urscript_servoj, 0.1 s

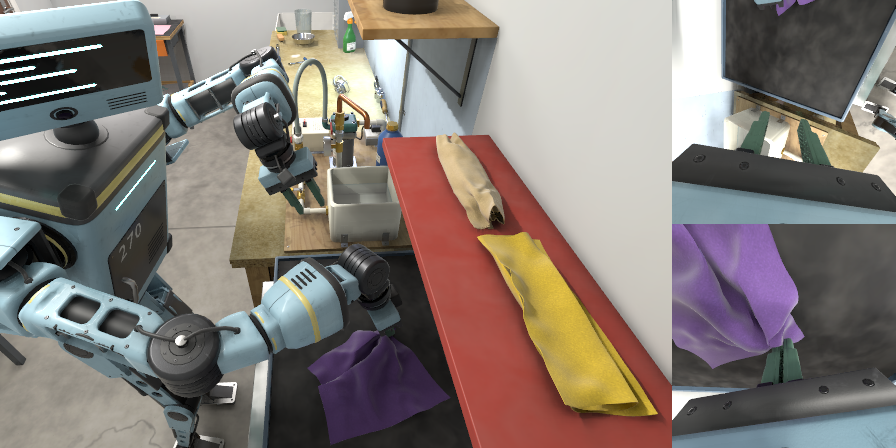R joints 97 18 -81 62 -109 77 18, 661 -132 34, 30 5 -95, -42 91 -8, 2. L joints 127 20 -92 104 87 -92 2, 476 51 213, 41 6 -91, -90 -14 -42, 40. Torso joints 485. Base. Camera 590 -599 746, -6 74 -67, 100 9 0
servoj([1.6978, 0.3227, -1.4163, 1.0815, -1.9067, 1.3469, 0.3176]) # right
rq_move(250) # right
servoj([2.2226, 0.3565, -1.5988, 1.8235, 1.5183, -1.6040, 0.0338]) # left
rq_move(161) # left
set_torso([0.485])
set_base([0.000, 0.000, 0.0000])

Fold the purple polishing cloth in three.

servoj([1.7067, 0.3008, -1.4285, 1.0920, -1.8842, 1.3846, 0.2379]) # right
rq_move(244) # right
set_base([0.000, 0.000, 0.0001])
